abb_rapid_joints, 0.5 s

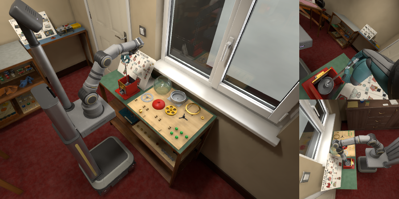R joints 2 31 7 69 31 97 -95, 457 118 1114, -20 -5 -98, -24 97 0, 3, tips 14 25 90, 15 46 92, 6 36 62. Torso joints 586. Base. Camera -182 -845 1920, 47 49 -74, 73 -69 0
MoveAbsJ [1.5,30.7,7.2,69.4,31.4,96.8,-95.4], vmax, fine, tool0;
g_MoveTo 3.5;
Set_thumb [14.2,25.2,89.9];
Set_index [15.5,46.2,91.9];
Set_middle [5.7,36.4,62.0];
Set_torso [586.4];
Set_base [0.0,0.0,0.0];

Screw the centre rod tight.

MoveAbsJ [2.3,10.3,2.4,97.6,40.8,66.1,-68.7], vmax, fine, tool0;
g_MoveTo 0.0;
Set_thumb [15.4,34.4,85.8];
Set_index [17.7,37.6,86.4];
Set_middle [5.7,36.4,59.0];
